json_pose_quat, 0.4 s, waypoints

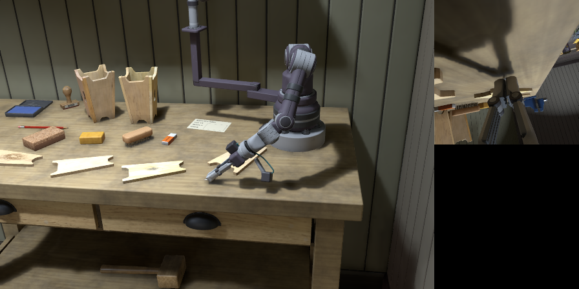R 325 -88 21, 25 -71 -66, 94 33 0, 1. Camera 1243 511 648, -76 -48 -44, -52 85 -4
{"arm": {"position": [0.325, -0.088, 0.021], "rotation": [0.336, 0.527, 0.743, -0.240], "gripper": 0.001}}

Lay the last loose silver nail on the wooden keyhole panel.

{"arm": {"position": [0.325, -0.088, 0.039], "rotation": [0.336, 0.527, 0.742, -0.241], "gripper": 0.000}}
